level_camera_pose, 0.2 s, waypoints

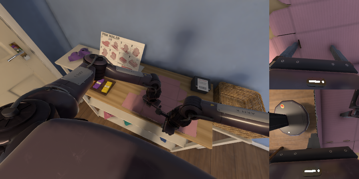R 177 637 167, -12 99 7, 42 -1 91, 0. L 124 686 334, 9 99 11, 78 0 -62, 109. Base. Camera 702, 0 82 57, 100 0 0
R544659292488599507542499591000 L531672333509599511578500438109 B500500500

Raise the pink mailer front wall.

R547660297482598509542499591001 L531676333509599511578500437110
